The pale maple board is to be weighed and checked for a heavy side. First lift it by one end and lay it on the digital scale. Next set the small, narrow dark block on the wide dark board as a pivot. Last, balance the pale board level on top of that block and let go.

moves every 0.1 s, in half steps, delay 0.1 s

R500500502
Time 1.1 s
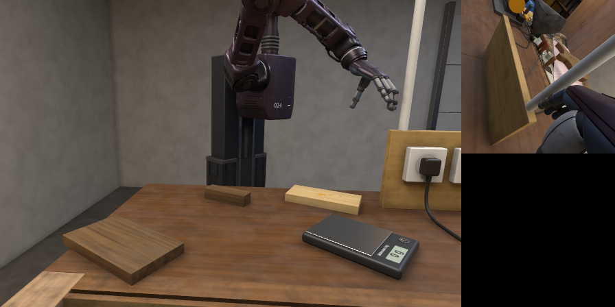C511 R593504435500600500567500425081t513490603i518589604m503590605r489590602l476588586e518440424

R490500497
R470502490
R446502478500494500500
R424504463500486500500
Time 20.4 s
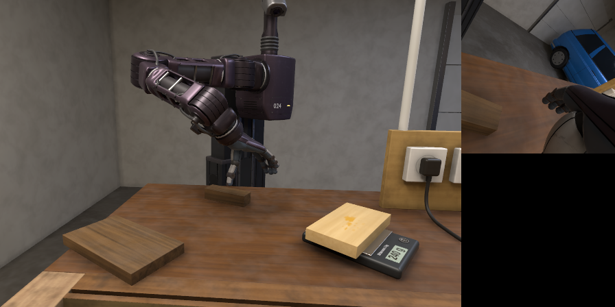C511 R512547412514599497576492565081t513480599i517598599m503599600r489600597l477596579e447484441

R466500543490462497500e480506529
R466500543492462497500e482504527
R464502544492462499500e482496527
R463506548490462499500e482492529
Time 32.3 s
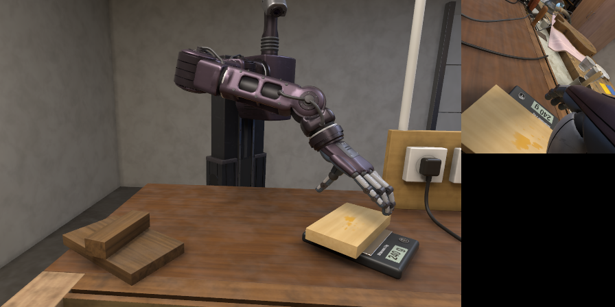C511 R560548377503600505572502431081t513474594i518604594m503605595r489606592l475601575e482486416

R500526502
R500540502
R500546502
R498540502
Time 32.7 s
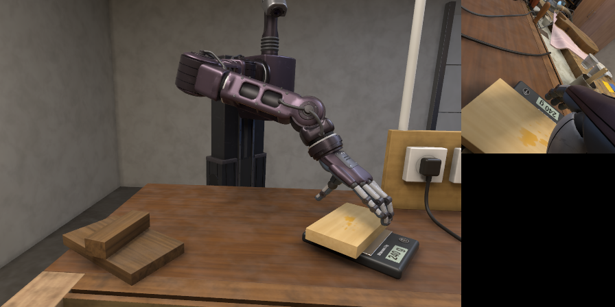C511 R560555377503600505572502431081t513474594i518604594m503605595r489606592l475601575e483489415

R499528504
hold
R501504504
hold
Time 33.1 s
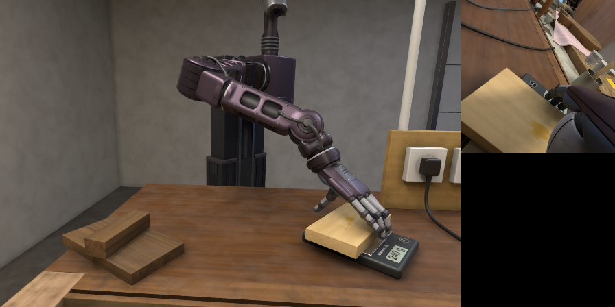C511 R560559378503600505572502431081t513474594i518604594m503605595r489606592l475601575e484490415

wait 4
R498498502
hold
hold
hold
Rt499505503i500496503m500495504r500495504l501495504
hold
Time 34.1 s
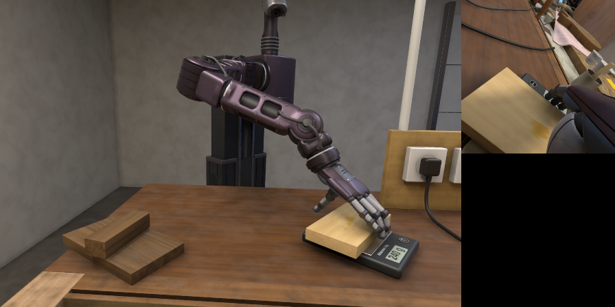C511 R560559378503600505572502431081t513474594i518604594m503605595r489606592l475601575e484490415

Ri500496503m500495504r500495504l501496504
Rt500502502i500496503m500494504r500494504l500496504
Rt500501501i500496503m500494503r500494503
Rt500502501i500496503m500494503r500494503l500495504
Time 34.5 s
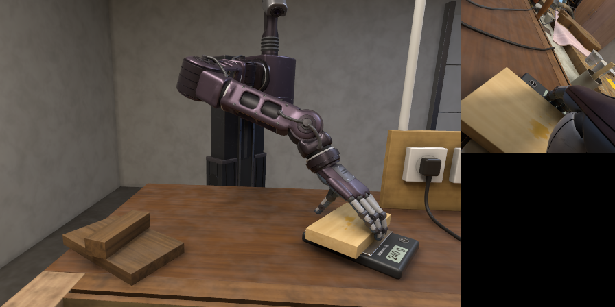C511 R560559378503600505572502431081t512478597i518600598m503599600r489600597l476596579e484490415

Rt500503501i500499500m500494503r500495503l500495504
Rt500504502i500501499m500495503r500496503l500492505
Rt500504502m500495502r500496502
Rt500503502m500495501r500495502
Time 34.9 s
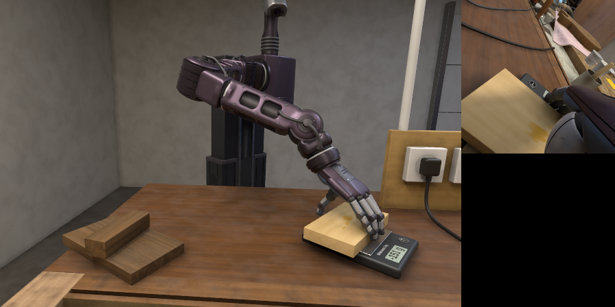C511 R560559378503600505572502431081t512482599i518598599m503592604r489593601l476588585e484490415

Rt500504502m500495501r500494501l500502499
Rt500504503l500503498
Rt500505503m500498501r500495500
Rt500508502i500497501m500497500r500500501l500499501
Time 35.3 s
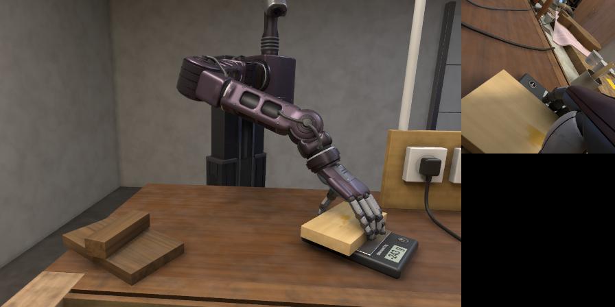C511 R560559378503600505572502431081t512486601i518598598m503588605r489588602l476589585e484490415

Rt501525504i500489504m500492501l500498501
Rt501542502i499481506m500486501r500498501l500498501
Rt501545499i499480505m500483501r501492502l500499501
Rm501479500r501490502
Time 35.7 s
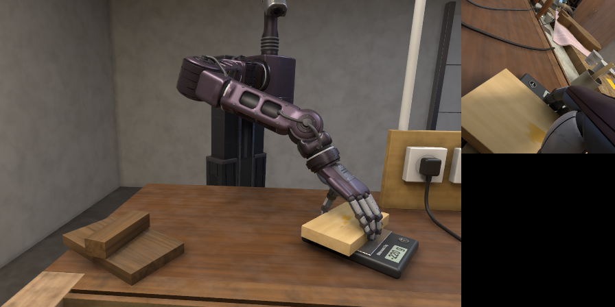C511 R560559378503600505572502431081t514493603i518591601m503590605r489590602l476587586e484490415

Rt499541498i500483503r501489502
Rl500497502
Rl500497502
R503498504
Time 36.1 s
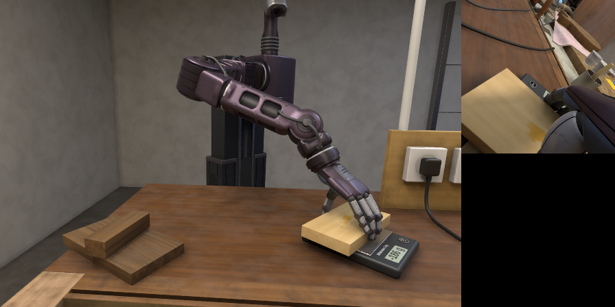C511 R560559378503600505572502431081t514493604i517591601m503590605r489589602l476586587e484490415

R501488504t497541497
R502476502
R500454502t496541498l500499501
R501440504
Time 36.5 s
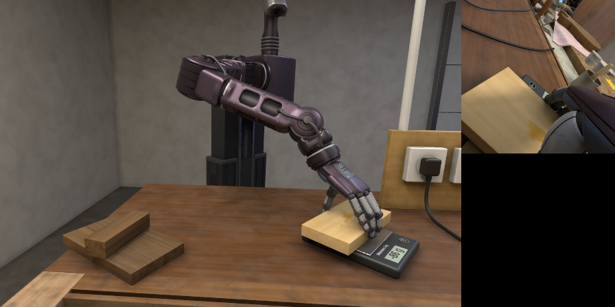C511 R560557378502600505572502431081t515494604i517591601m503590605r489589602l476585587e483490415

R501440504t495540498r502489502l500501500
R500454502e494480501
R502474502
R502488502
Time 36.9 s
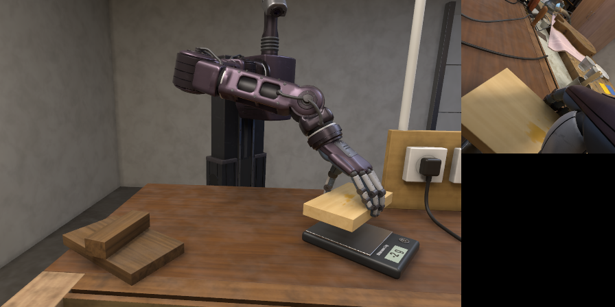C511 R560547378503600505572502431081t512493604i517591601m503590605r489590602l476586587e481486416

hold
hold
R484496500
R463496497500504500500
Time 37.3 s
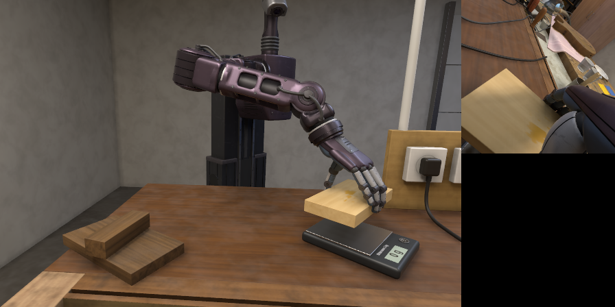C511 R560546378502600505572502431081t511493603i518590601m503590605r490590602l477587586e480485416

R437496495500512500500
R416498494500520500500t499540498m501478500
R402498492498528500500
R398498491498534500500
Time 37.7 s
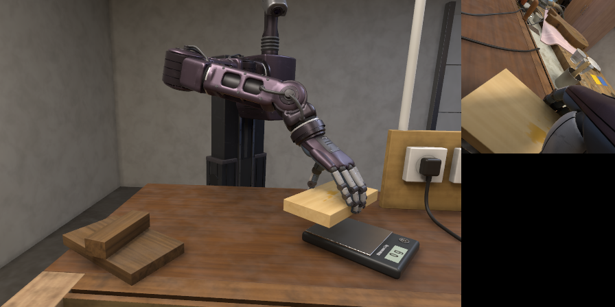C511 R549546376503600505567502425081t511493603i518590601m503590605r490590602l477587586e473485420

R395498489500538502500
R393498489500538502500
R393498489500538502500t500539498i500484503r500487503l500498501
R393498489500538500500
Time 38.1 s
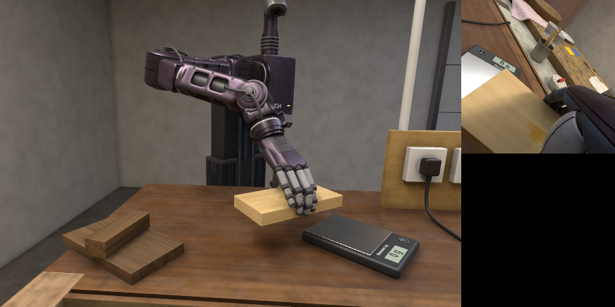C511 R525546373504600504543502410081t511493604i518591601m503590605r490590602l477587586e457484431

R395498489500538500500
R397498489500538502500m501477501l499500500
R395498487498540502500e467500539
R395498487498538502500e469504539
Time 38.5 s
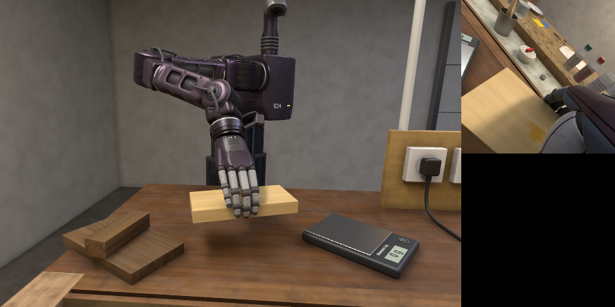C511 R506546371505600503521502402081t513493603i518591601m503590605r489590602l476586587e451483437

R393498489500538500500
R395498489500538500500
R397498489500538502500
R397498489500538502500t498538498
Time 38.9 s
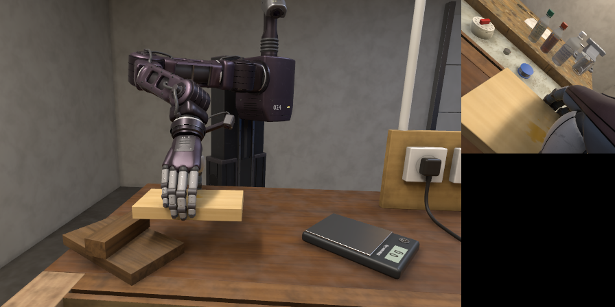C511 R484546368505600502494502400081t513494604i518591601m503590605r489590602l476586586e445483444

R397500489500534502500
R401504488498528502500t497537498r501488502l501501499
R424514491498516502500
R451524495
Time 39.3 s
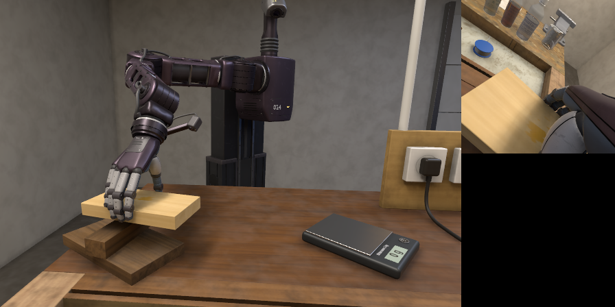C511 R461547365505600500469502405081t513493603i518591601m503590605r489590602l476587586e443482448

R478526499t497537499m501477500l500502499
R496522501500500500500
hold
R502502502
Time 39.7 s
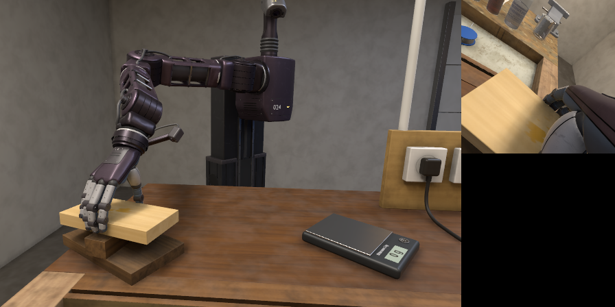C511 R456552364505600500468502405081t512492604i518591601m503590605r489590602l477589585e443482447

hold
hold
Rt497537499r501487503l500499501
Rt498519502i500492502m500488501r501494502
Rt501500500i500500501m500500501r500499500l500500499
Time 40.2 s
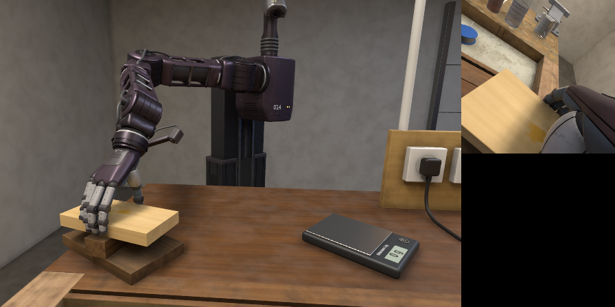C511 R456552365505600501468502405081t512492603i518591601m503590605r489590602l477589585e443482447

R504498501t500498500i500502499m500502499r500502499l500503498
Rt500496499i500504497m500504497r500504498
R502496500t499492497i500512491m500508494r500509494l500508494
R502496500t504485490i500516489m500511492l499508493
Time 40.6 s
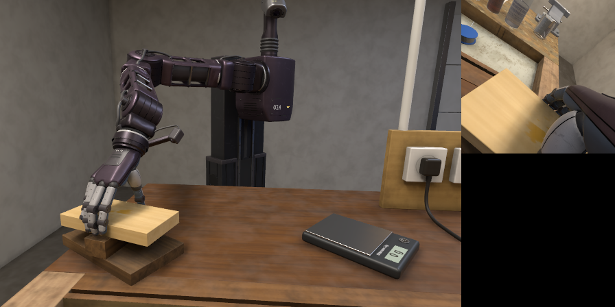C511 R456552365505600500468502405081t512488603i518594599m503593603r489593601l477591584e443482447

R502488502t501488493i500511493m500507495r500508495
R502478502t499494496i500502500r500504497l500504497
R502456502t498500499i500495504l500503497
R502434502i500494505
